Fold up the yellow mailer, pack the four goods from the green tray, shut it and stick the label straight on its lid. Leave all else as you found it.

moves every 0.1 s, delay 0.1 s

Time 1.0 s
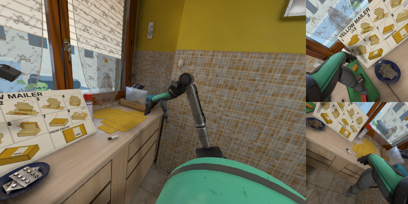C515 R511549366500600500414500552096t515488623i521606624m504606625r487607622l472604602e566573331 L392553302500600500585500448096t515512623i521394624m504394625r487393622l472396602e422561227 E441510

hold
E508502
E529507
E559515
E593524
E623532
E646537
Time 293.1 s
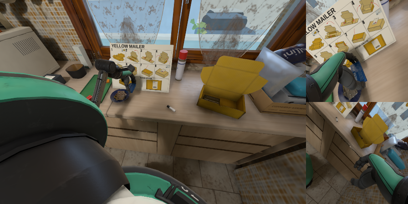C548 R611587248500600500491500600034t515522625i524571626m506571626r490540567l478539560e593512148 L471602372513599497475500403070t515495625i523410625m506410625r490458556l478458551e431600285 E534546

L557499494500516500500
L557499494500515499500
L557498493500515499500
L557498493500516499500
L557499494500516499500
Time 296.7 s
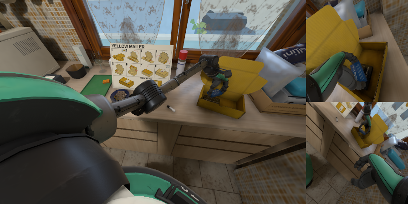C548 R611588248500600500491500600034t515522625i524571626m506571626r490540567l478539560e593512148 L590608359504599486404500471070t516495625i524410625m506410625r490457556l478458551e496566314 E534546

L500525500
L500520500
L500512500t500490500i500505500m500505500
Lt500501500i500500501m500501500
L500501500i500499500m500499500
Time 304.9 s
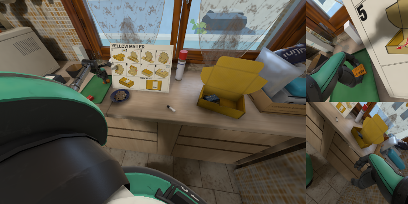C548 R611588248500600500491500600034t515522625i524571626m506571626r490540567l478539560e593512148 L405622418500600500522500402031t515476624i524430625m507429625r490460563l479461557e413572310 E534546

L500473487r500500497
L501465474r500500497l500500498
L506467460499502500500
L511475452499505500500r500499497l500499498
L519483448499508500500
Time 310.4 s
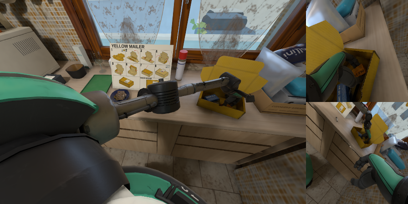C548 R611588248500600500491500600034t515522625i524571626m506571626r490540567l478539560e593512148 L607621346500600500406500466031t514476624i523430625m506430625r490457556l478458551e508558306 E534546

Lt501501500i500499500m500500499r500501500e502501499
Lt501501500i500498500m500499500
Lt500502500i500498500m500498500
Lt500502500i500498500m500497500
L500500500t500503500i500497500m500496500
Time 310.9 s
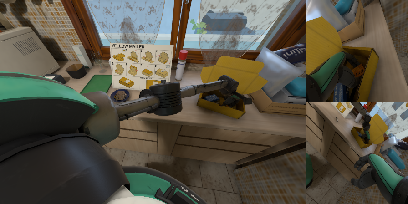C548 R611588248500600500491500600034t515522625i524571626m506571626r490540567l478539560e593512148 L607622346500600500406500466035t515478624i523428625m506428625r490458556l478458551e509558305 E534546

Lt500504500i500497500m500498500
Lt500503500
hold
hold
hold
L500481500e493495512
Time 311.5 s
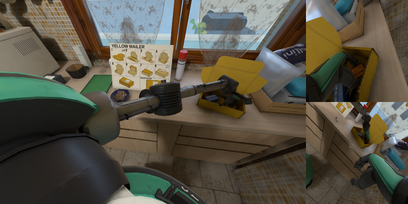C548 R611588248500600500491500600034t515522625i524571626m506571626r490540567l478539560e593512148 L607622346500600500406500466041t515482624i523425625m506425625r490458556l478458551e509558305 E534546

L500463500e487488521
L499453500r500501502l500501501e486480523
L495456500t500503500i500497500m500496500r500501506l500502505e487478522
L480467502500499500500t500504500i500495500m500495500l500501504e470486530
L461481505l501502504
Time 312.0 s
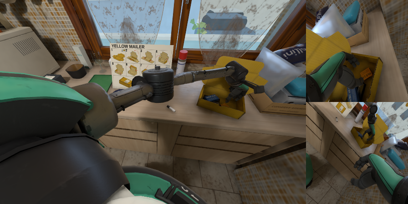C548 R611588248500600500491500600034t515522625i524571626m506571626r490540567l478539560e593512149 L605603346500600501406501466046t515484624i523422625m506422625r490459561l478460554e500550318 E534546

L446492508499497501500r500500502l501501504
L440496511499495501500r500500502l501501504
L440499513499494500500
L441500513499494500500r500500502e441501517
L441500512499494501500r500500502l500500501
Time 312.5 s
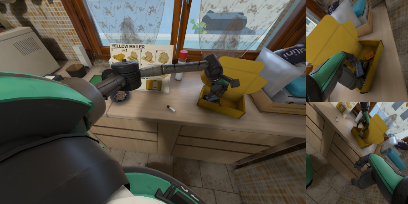C548 R611588248500600500491500600034t515522625i524571626m506571626r490540567l478539560e593512148 L577601351501600501409501459050t515486624i523420625m506420625r490459564l479461559e470553331 E534546

L441499513499494501500
L440500514499493501500
L440501514499493501500
L440500514500494500500
L441500513500494500500e446490491
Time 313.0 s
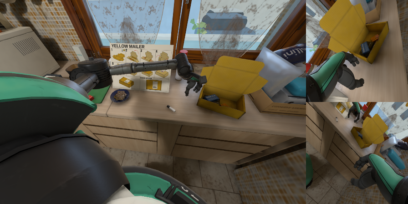C548 R611588248500600500491500600034t515522625i524571626m506571626r490540567l478539560e593512148 L547601358500600500414500449050t515486624i523420625m506420625r490459565l479461560e442552332 E534546

L441499513500494500500
L441499513499494501500
L440501512499494501500
L441500512500493501500
L441500510500494500500
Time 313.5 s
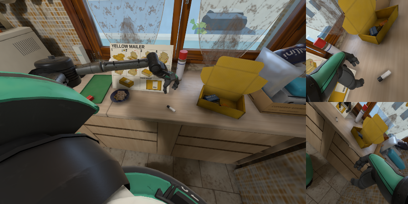C548 R611588248500600500491500600034t515522625i524571626m506571626r490540567l478539560e593512148 L517601365500600500421500439050t515486624i523420625m506420625r490459565l479461560e417545324 E534546

L441501508500494500500
L440501507499494501500
L440501506499494501500
L441501506500494500500
L440502505500493500500
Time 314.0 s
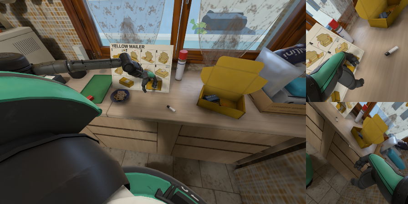C548 R611588248500600500491500600034t515522625i524571626m506571626r490540567l478539560e593512148 L487601368500600500427500431050t515486624i523420625m506420625r490459565l479461560e398535309 E534546

L441501504499493500500
L440501504499494500500e481483468
L441501504500494500500
L441501505500494500500
L440503504499494501500
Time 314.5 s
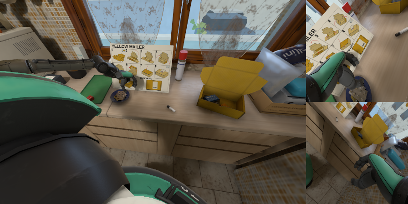C548 R611588248500600500491500600034t515522625i524571626m506571626r490540567l478539560e593512149 L457602371501600500436501424050t515486624i523420625m506420625r490459565l479461560e388526293 E534546

L440502504499494501500
L441502504500493500500
L441502503500493500500
L440503502500494500500
L440505500500494500500
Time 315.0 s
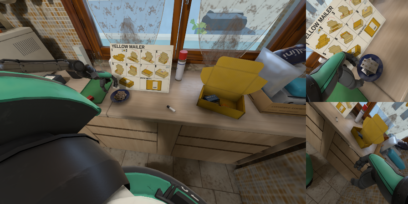C548 R611588248500600500491500600034t515522625i524571626m506571626r490540567l478539560e593512149 L427604373500600500445500417050t515486624i523420625m506420625r490459565l479461560e385522281 E534546

L441508499500494500500
L441510497500494500500
L442511495500496501500
L443511494500497501500
L461508495
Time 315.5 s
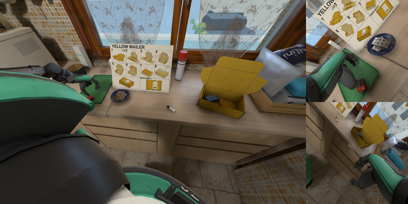C548 R611588248500600500491500600034t515522625i524571626m506571626r490540567l478539560e593512149 L397608371500600500452500412050t515486624i523420625m506420625r490459565l479461560e382527274 E534546

L482504498500500500500
hold
hold
hold
L497513501
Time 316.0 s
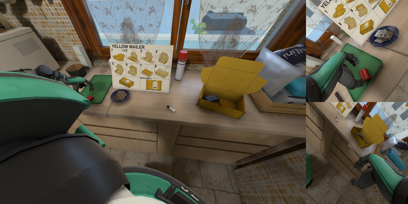C548 R611588248500600500491500600034t515522625i524571626m506571626r490540567l478539560e593512148 L392609371500600500452500412050t515486624i523420625m506420625r490459565l479461560e382529274 E534546

L494525501500501500500
L495527501
L498520501
L501511500
hold
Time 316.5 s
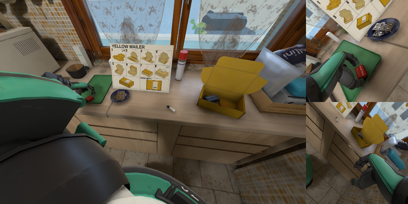C548 R611588248500600500491500600034t515522625i524571626m506571626r490540567l478539560e593512148 L391619371500600500451500413051t515487624i523420625m506420625r490459565l479461560e383533277 E534546

hold
Lt501497500i500503500m500502500
Lt501492500i500508500m500508500
Lt501496501i500505501m500505501
Lt501493500i500501500m500501500l500500499
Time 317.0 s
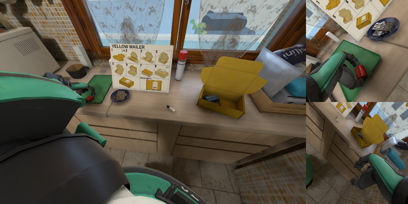C548 R611588248500600500491500600034t515522625i524571626m506571626r490540567l478539560e593512149 L391619371500600500451500413042t514483624i523426625m506426625r490459565l479461560e383533278 E534546

Lt501487498i500504499m500503499r500500497l500500498
Lt502481496i499509498m500508498l501500497
hold
Lm500509498r499500497l501499497
L500498500i499508499
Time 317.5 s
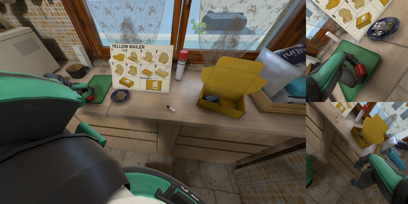C548 R611588248500600500491500600034t515522625i524571626m506571626r490540567l478539560e593512149 L391620371500600500451500413035t515477624i523427625m506427625r490459562l479461556e383533277 E534546

L500494500t501485497r500500497l500500498
L502487500r500499497l500500498
L514477501
L529470503500501500500r500499497l500499498
L544472504500502500500
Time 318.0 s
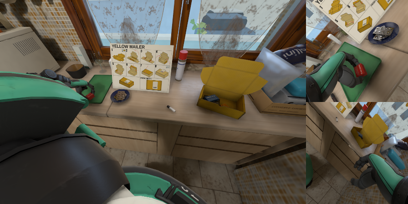C548 R611588248500600500491500600034t515522625i524571626m506571626r490540567l478539560e593512149 L396612372500600500451500413035t515477624i523427625m506427625r490459558l479460553e383529276 E534546

L552479505500502500500
L557485504500504500500r500499499l500499499e503490509
L557489503500506500500
L557491501500506500500
L558493500499506499500
